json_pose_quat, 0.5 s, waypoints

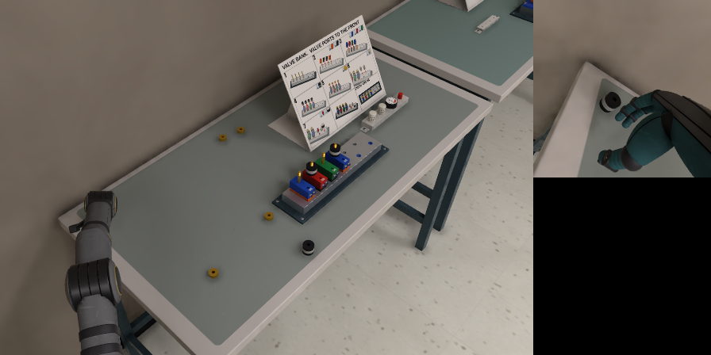R 621 -315 56, 1 0 -100, 92 -40 0, 43, tips 13 11 104, 20 67 105, 5 67 105. Base. Camera -331 45 1173, 48 -51 -71, -72 -69 0
{"arm": {"position": [0.621, -0.315, 0.056], "rotation": [0.001, 0.837, 0.547, 0.002], "gripper": 0.043, "thumb": [0.013, 0.011, 0.104], "index": [0.020, 0.067, 0.105], "middle": [0.005, 0.067, 0.105]}, "base": [0.000, 0.000, 0.000]}

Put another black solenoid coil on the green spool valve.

{"arm": {"position": [0.623, -0.314, 0.055]}, "base": [0.079, -0.010, -0.003]}
